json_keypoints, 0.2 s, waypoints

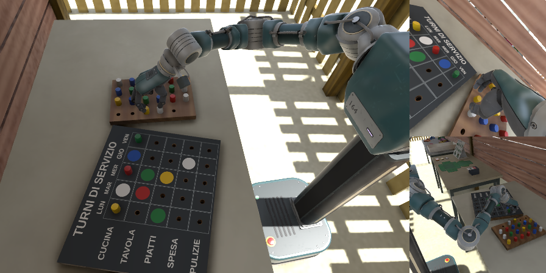R 598 -232 94, 0 1 -100, 100 3 0, 34, tips 15 22 124, 24 72 125, 7 71 125, -10 39 64, -22 40 57. Base. Camera 574 315 715, -16 -55 -82, -98 18 7
{"arm": {"points": [597.8, -233.1, 213.7, 570.9, -233.3, 93.7, 624.9, -231.6, 93.7], "thumb": [14.9, 22.3, 123.8], "index": [24.0, 71.6, 125.3], "middle": [6.6, 71.2, 125.0], "ring": [-9.7, 39.2, 64.3], "little": [-21.7, 39.5, 57.3]}, "base": [0.0, 0.0, 0.000]}

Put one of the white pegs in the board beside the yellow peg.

{"arm": {"points": [578.1, -261.9, 201.1, 551.1, -260.0, 81.1, 605.2, -262.0, 81.1], "thumb": [15.1, 21.6, 123.9], "index": [23.9, 71.6, 125.3], "middle": [6.5, 71.2, 125.0], "ring": [-9.7, 40.2, 65.3], "little": [-21.6, 39.5, 58.8]}}
